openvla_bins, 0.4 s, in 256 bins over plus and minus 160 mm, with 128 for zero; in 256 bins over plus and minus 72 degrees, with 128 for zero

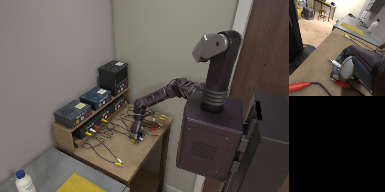R -19 250 1178, 26 91 33, -54 42 -73, 10, tips 15 23 90, 14 56 91, 6 37 62, -9 34 55, -18 33 50. Base. Camera 1619, 3 -86 -51

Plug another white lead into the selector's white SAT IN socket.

127 129 129 128 128 128 32 128 128 128 128 128 128 128 128 128 128 128 128 128 128 128 128 128 128
